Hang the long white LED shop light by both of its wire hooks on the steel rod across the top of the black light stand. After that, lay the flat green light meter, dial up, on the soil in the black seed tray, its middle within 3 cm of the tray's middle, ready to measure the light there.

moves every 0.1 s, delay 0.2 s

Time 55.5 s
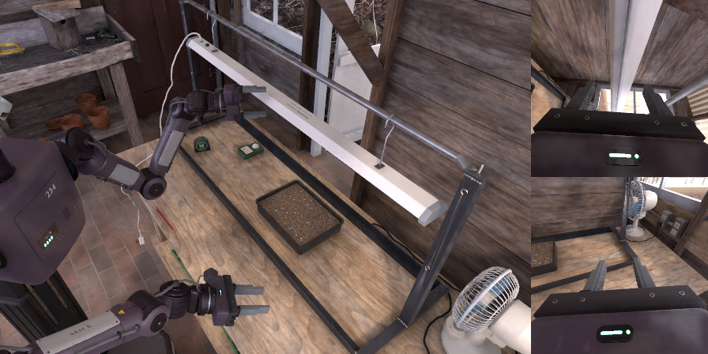C542 R498709369593532518524487404045e391651300 L495660516600500504500400500080e395724489

L472530513510502510503e465503528
L481537518513502512500e453499539
L486538521513503512504e453493538
L491537523513503512500e466491528
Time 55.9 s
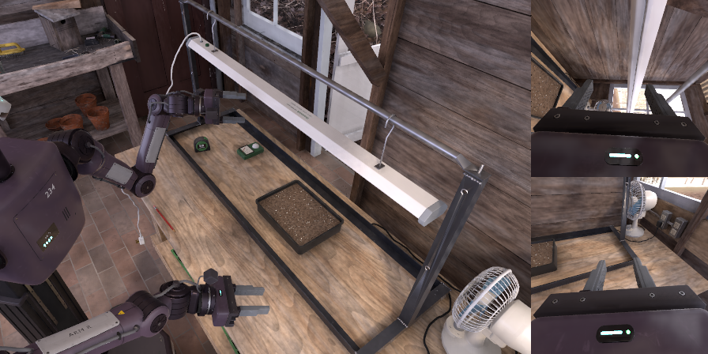C542 R498709369593532518524487404045e391651300 L480670520599510503511401488087e384727495

L496537525513503512503
L499538527513503512500
L500538529513502512504
L500537530513502512500
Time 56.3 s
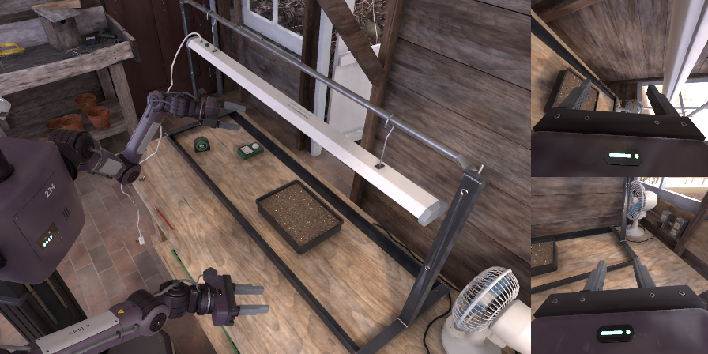C542 R498709369593532518524487404045e391651300 L477685529597526502525408470094e368724508

L499537531513502511503
L499537531513502511500
L499537530514502512504
L499536530514502512500e499489512
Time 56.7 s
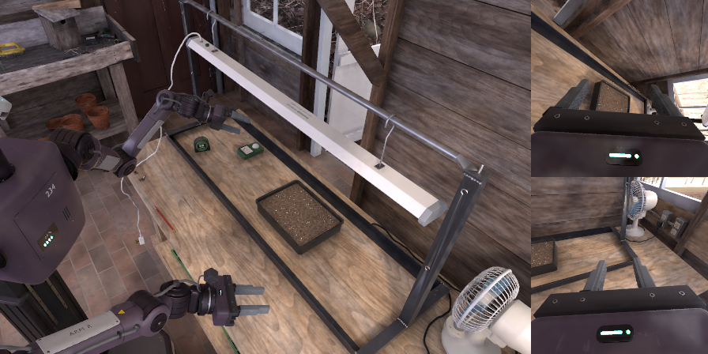C542 R498709369593533518524487404045e391651300 L478705545590544506541424450101e364720514

L499536530513502512503e501489511
L498536530513502512500
L497536530513502512500
L496536529513502512500
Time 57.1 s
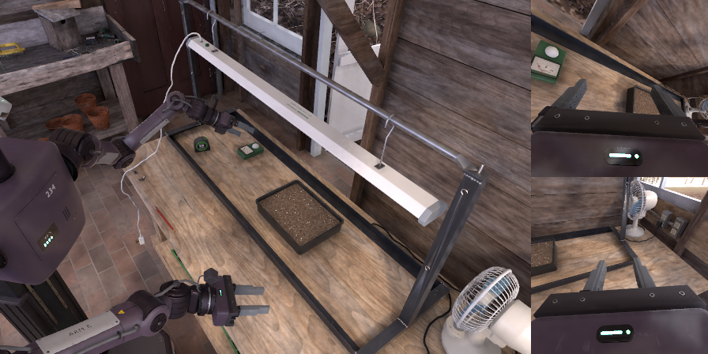C542 R498709369593533518524487404045e391651300 L478720557581557512550442436108e362715519

L496536529513502511500
L495535529514502511500
L495535528514502512500
L495534527513502511500
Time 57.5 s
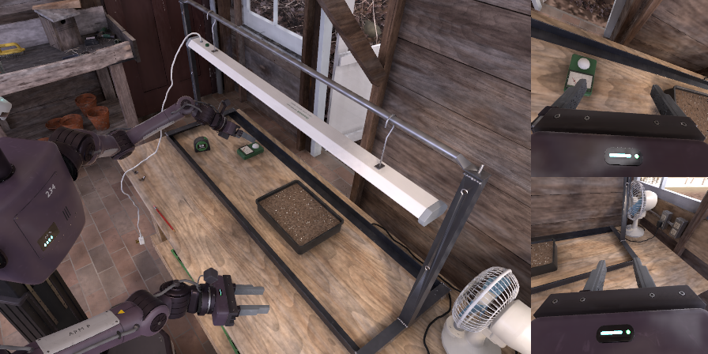C542 R498709369593532518524487404045e391651300 L477739573569568523556469423108e362709524

L495531525512501510500e512492504
L495524519510501508500e512495501
L497516513507501505500
L498507506
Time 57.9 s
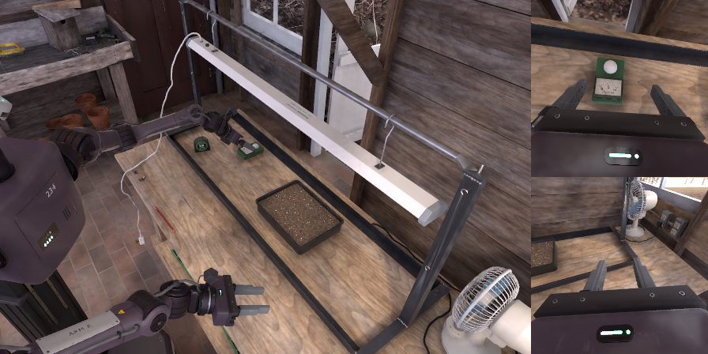C542 R498709369593533518524487404045e391651300 L475753584559574534557492418108e365703527

L498501500501500501500
hold
hold
hold
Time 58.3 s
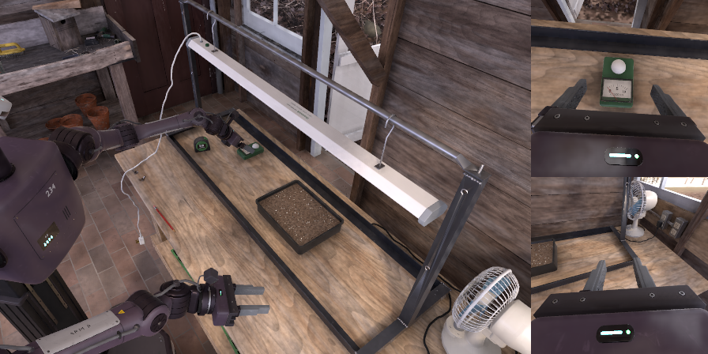C542 R498709369593533518524487404045e391651300 L475757588555574538556501417108e367702528

hold
L502505502
L505513504500499500500
L507516506
L508517507500499499500
